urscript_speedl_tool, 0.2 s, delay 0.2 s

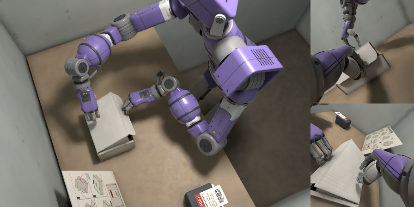R -257 1137 524, -1 100 -1, 30 -1 -95, 24, tips 15 27 125, 21 66 125, 4 66 125, -13 67 122. L -117 1200 577, -46 88 -16, 83 48 29, 14, tips 15 -33 124, 21 -61 126, 4 -63 126, -12 -61 121. Base. Camera 2092, 0 90 44, 100 0 0

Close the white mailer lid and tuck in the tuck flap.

speedl(in_tool([0.105, 0.026, 0.030, 0.01, 0.01, 0.02]), a=5) # right
rq_move(190) # right
set_thumb([0.000, 0.000, 0.000]) # right
set_index([0.000, 0.000, 0.000]) # right
set_middle([0.000, 0.000, 0.000]) # right
set_ring([0.000, 0.000, 0.000]) # right
speedl(in_tool([0.000, 0.000, 0.000, 0.00, 0.00, 0.00]), a=5) # left
rq_move(218) # left
set_thumb([0.000, 0.000, 0.000]) # left
set_index([0.000, 0.000, 0.000]) # left
set_middle([0.004, 0.007, -0.001]) # left
set_ring([0.000, 0.000, 0.000]) # left
set_base([0.000, 0.000, 0.00])
